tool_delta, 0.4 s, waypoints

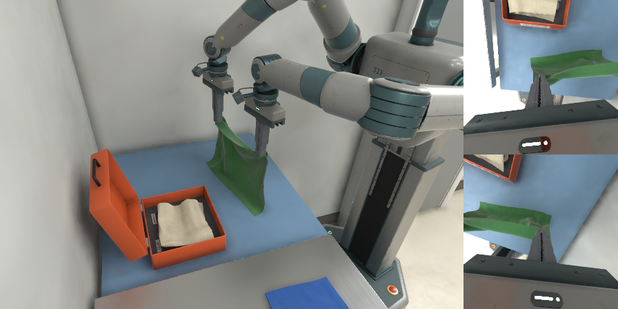R -41 529 992, 0 100 0, -56 0 83, 3. L 98 528 782, 0 100 0, -55 0 83, 2. Base. Camera 749, 1 57 82, 100 -2 0

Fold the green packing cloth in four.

R457500538500500500497 L458500539500500500498
